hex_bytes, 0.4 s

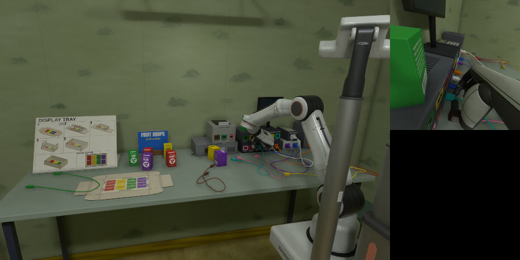R 432 540 1450, -4 90 44, 99 -3 15, 5, tips 22 47 154, 26 82 157, 9 64 89, -14 61 79, -32 60 72. Base. Camera 1391, 0 27 96, 100 -1 0

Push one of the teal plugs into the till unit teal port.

80C7F081679C80D781FFF800800800800800800800800800800800800800800800800800800
